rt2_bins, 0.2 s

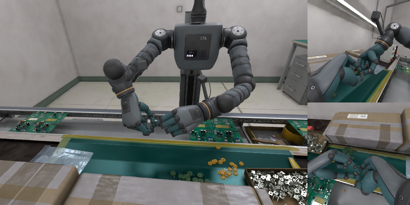R 548 -174 119, -32 58 -75, 90 -5 -43, 0, tips 17 37 107, 19 53 107, 7 45 63, -11 43 56, -22 41 51. L 555 -159 135, -7 -84 -54, -81 36 -46, 5, tips 14 -33 125, 16 -61 126, 7 -44 71, -9 -39 65, -21 -39 59. Camera 963 -113 447, -86 -12 -49, -12 99 -4

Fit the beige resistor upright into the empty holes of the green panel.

0 128 128 128 128 128 128 254 128 128 128 127 129 129 128 128 128 128 128 128 128 128 128 128 128 129 132 110 116 243 128 128 128 128 128 128 128 128 129 128 128 128 128 128 128
